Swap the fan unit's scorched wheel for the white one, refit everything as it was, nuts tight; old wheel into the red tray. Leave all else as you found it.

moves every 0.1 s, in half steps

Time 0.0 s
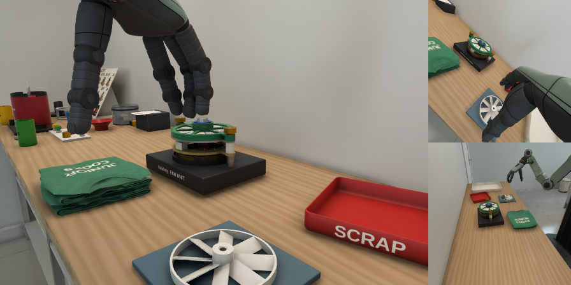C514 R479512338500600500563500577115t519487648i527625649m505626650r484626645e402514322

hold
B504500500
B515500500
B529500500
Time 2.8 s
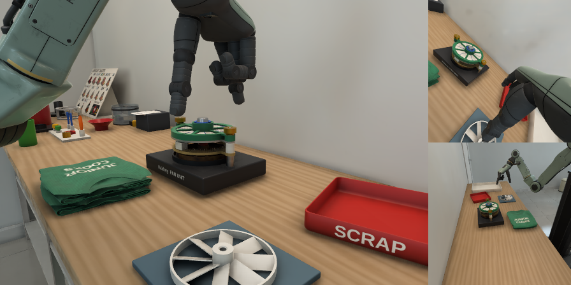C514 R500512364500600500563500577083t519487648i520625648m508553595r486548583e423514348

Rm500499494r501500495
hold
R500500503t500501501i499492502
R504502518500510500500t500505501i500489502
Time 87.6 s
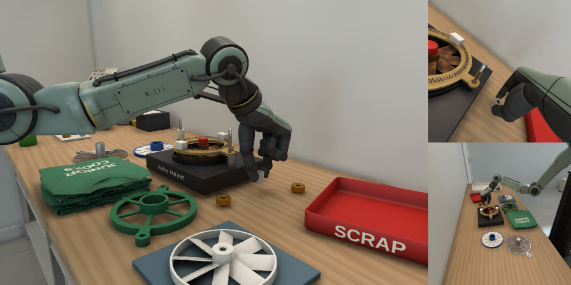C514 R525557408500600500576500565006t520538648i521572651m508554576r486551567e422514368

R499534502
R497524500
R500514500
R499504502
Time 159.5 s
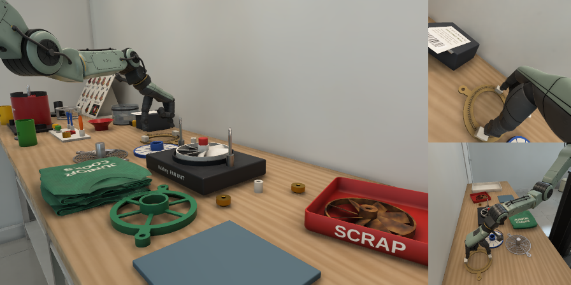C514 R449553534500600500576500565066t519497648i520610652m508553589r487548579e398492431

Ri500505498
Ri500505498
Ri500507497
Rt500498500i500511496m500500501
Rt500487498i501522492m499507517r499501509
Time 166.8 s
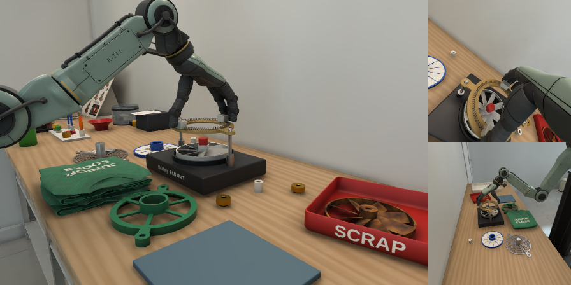C514 R493533441500600500577499564115t520473640i528639641m506638644r484630643e408519380

hold
R500512500
R500528500
R498536499
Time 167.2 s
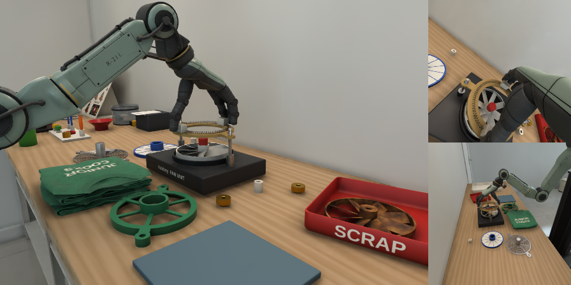C514 R493536441500600500577499564115t520473640i528639641m506638644r484630643e407520379

R498536499t498511503m500488502
R500532500
R499530502
R499522502
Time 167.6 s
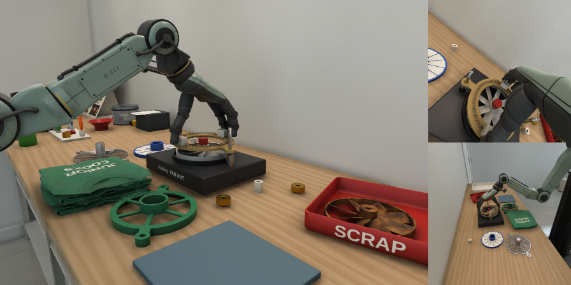C514 R493543441500600500577499564115t520474640i528639641m506638644r484630643e404521377

R500512500
R500504500
hold
hold
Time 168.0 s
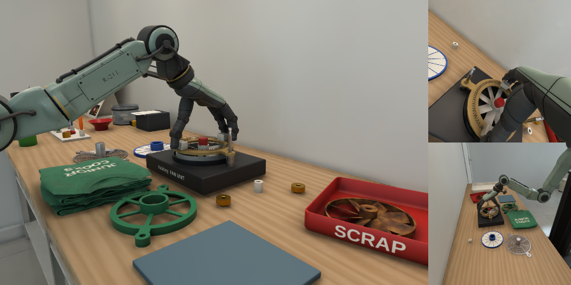C514 R493546441501600501577499564115t520474640i528639641m506638643r484630643e404522377

R500502500t496505502i499493503m500494502
Rt499500500i500500501m500500501
Rt500499500i500501500m500501500r500501500
Rt500499499i500500499m500500499r500501499
R500500500t498499499i500499499m500500499r500502499
R500496500t499499499i500500499m500500499r500502498
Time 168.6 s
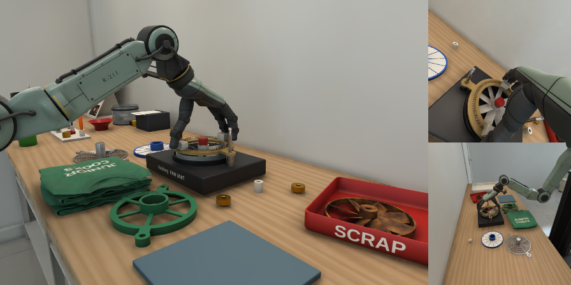C514 R493546441500600500577499564115t519472639i528641639m506641642r484632642e404522377

R500482500t500495496i500504496m500504495r500506496
R500468500t499491494i500507493m500508491r500510493
R500456500t500491491i500508492m500511489r500513490
R500456500t500494494m500507494
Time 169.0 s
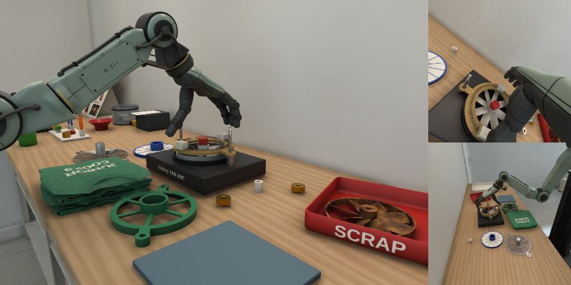C514 R493538441501600501577499564115t519462632i528649632m506650632r484644633e406521378

R500472500r500510492
R500490500t500500499r500506495
Rt500499499
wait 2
Rt500502503i498497504m499491503r500498501
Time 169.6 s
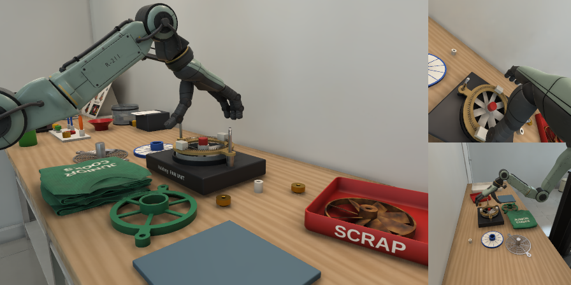C514 R493536441501600500577499564115t519462630i528650631m506651632r484651627e407520379

Rt501509509i495489511m499459506r499477508
Rt502517514i494481515m501418486r500424499
Rt502520513i494478513m502419465r502409470
Rt500516509m502448458r503430445
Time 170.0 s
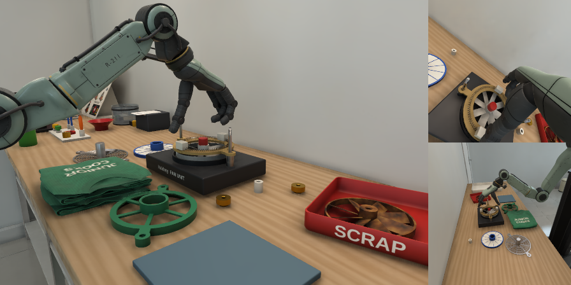C514 R493536441501600500577499564115t521474642i522637643m506586630r483597634e407520379

Rt499509504i498492503r503471455
Rm501496489
Rm501498493r501499494
R500496500t500502501i500493502
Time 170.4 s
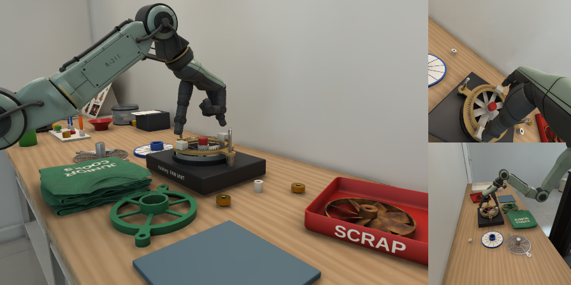C514 R493536441501600500577499564084t520487647i520625648m508554594r486548581e407520379

R500478500t500505502i500490502m500499497r500500499
R501456498t500508501i500489501
R511438489t500510501i500490500
R524432476t499510500i500491500
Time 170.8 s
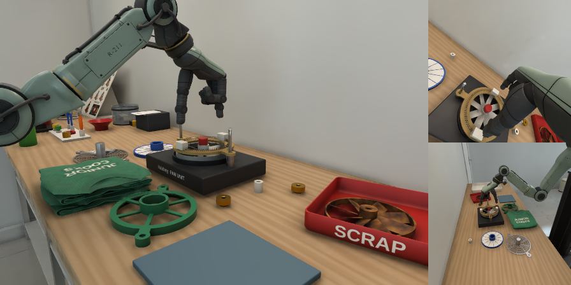C514 R494527440501600501577499564068t520495649i520612650m508553590r487548580e411518381

R543456455t499511500i500490500
R559486435t500511500i500490500
R568498426t500511500i500489500
R568500426499498502500t500510500i500489500
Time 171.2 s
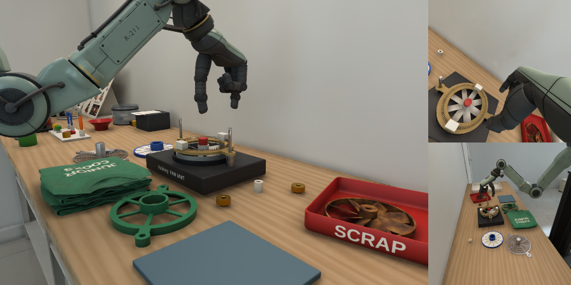C514 R506521427500600501577499564048t520509649i520599650m508553590r486548580e421514377

R567500428t500510500i500489500
R566504430t500509500i500489500
R559518435t500510500i500493500
R549538444t500510500i500494500
